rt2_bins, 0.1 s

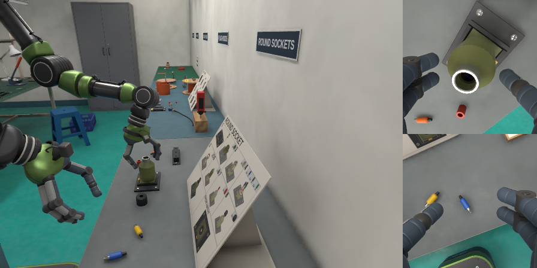R 488 -309 192, 55 -11 -82, -30 -95 -7, 58, tips 0 -38 145, 12 37 147, -12 37 147. L 576 61 97, 17 8 -98, -88 -44 -19, 65, tips 0 41 145, 12 -41 147, -12 -41 147. Base. Camera 686 -786 531, 11 92 -37, 99 -12 0

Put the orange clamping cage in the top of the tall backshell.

0 128 128 128 128 128 128 137 128 128 128 128 128 128 128 128 128 128 128 128 128 128 128 122 128 128 128 128 128 128 128 128 128 128 128 128
